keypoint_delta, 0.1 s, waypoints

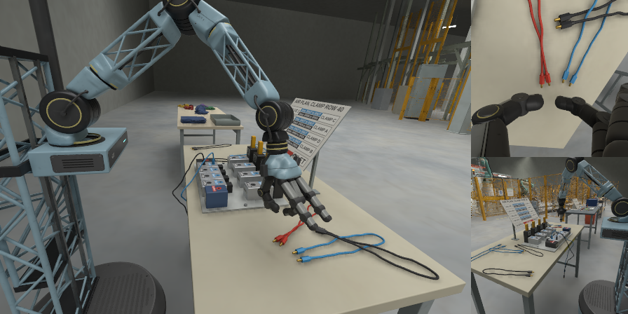R 153 349 543, 14 97 -19, 59 -24 -77, 18, tips 0 -22 158, 30 123 159, 0 19 160, -30 123 159. Base. Camera 1309, 2 32 95, 100 -5 0

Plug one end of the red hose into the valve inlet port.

R500550500497501503503499497t500500500i500503498m500500500r500503498 B500500500
